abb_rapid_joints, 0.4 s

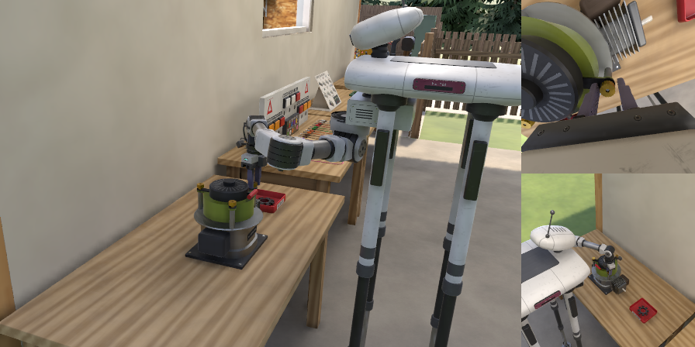R joints -75 97 85 137 82 88 -49, 566 37 229, 1 1 -100, -23 -97 -1, 33. Torso joints 669. Base. Camera -17 1576 850, 32 -89 -33, -94 -35 3
MoveAbsJ [-75.4,97.4,84.9,137.1,81.8,88.1,-48.6], vmax, fine, tool0;
g_MoveTo 33.2;
Set_torso [669.4];
Set_base [0.0,0.0,0.0];

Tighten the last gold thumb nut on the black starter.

MoveAbsJ [-75.3,98.7,85.5,137.0,81.2,87.0,-65.6], vmax, fine, tool0;
g_MoveTo 12.2;
